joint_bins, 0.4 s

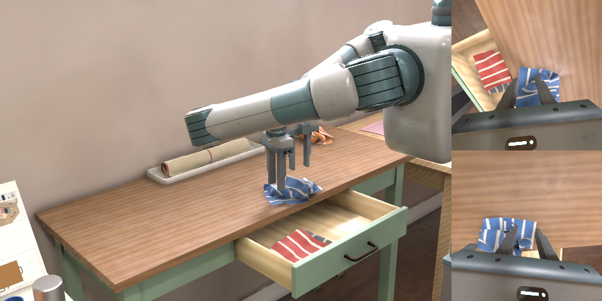R joints 89 22 -115 97 86 -65 90, 590 -91 929, 0 0 -100, -25 -97 0, 47. L joints 70 27 -89 107 70 -87 157, 534 75 929, 0 0 -100, 97 -24 0, 44. Torso joints 840. Base. Camera -589 1182 1622, 73 -59 -34, -64 -77 -4

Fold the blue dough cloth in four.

121 124 123 120 123 136 127 93 117 126 128 122 118 131 156 88 128 128 128 128
